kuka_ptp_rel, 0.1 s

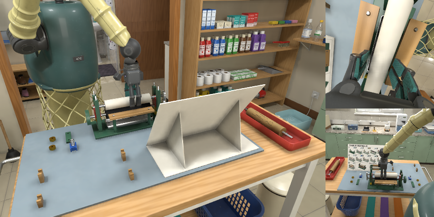R joints 140 -5 29 107 -25 -38 153, 664 54 994, 0 -1 -100, -96 29 -1, 64. Torso joints 665. Base. Camera 1475 -445 1439, -68 57 -46, 64 77 0

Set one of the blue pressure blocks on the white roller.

PTP_REL {A1 0.01, A2 0.12, A3 0.05, A4 0.20, A5 -0.15, A6 0.21, A7 -0.27}
GRIP(63.7)
